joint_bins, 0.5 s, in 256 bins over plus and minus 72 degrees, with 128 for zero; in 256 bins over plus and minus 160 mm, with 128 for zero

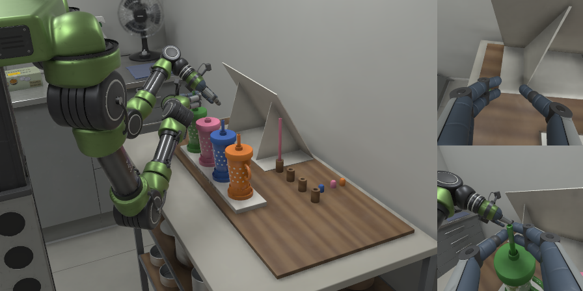R joints -51 18 99 47 -41 54, 504 345 1130, 76 64 -11, 64 -77 -3, 5, tips 0 -10 145, 12 11 147, -12 12 146. L joints 39 31 89 59 -108 62, 646 495 1042, 64 0 -77, 0 -100 0, 29, tips 0 24 146, 12 -23 147, -12 -23 147. Torso joints 635. Base. Camera -38 -1155 1698, 35 83 -43, 91 -40 -4

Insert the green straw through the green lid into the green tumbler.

128 127 126 132 130 123 0 128 128 128 128 128 128 128 128 128 128 128 128 128 128 128 60 128 128 128 128 128 128 128 128 128 128 128 128 128
